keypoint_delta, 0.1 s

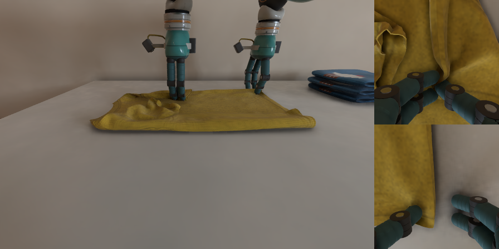R 220 128 488, 0 100 -1, 0 1 100, 32, tips 0 -25 145, 12 25 146, -12 24 146. L -22 122 401, -1 100 0, 13 0 99, 0, tips 0 7 147, 12 -5 148, -12 -5 148. Base. Head 0 29. Camera 945, 0 48 88, 100 0 0

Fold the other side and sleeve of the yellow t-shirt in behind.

R501503498500500509500500492t500504500i500495500m500496500 L500500500t500485493i500511495m500512494
